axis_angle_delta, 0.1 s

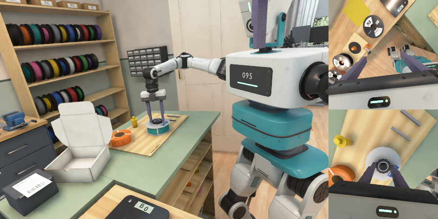R 405 -395 934, 0 0 -100, -90 43 0, 57. L 327 295 1307, 0 0 -100, 0 -100 0, 128. Base. Camera 649 545 1330, -28 -90 -33, -93 34 -12

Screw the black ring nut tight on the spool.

right gripper: 6.9
left position: 0.0 0.0 0.0
base: 0.0 0.0 0.0
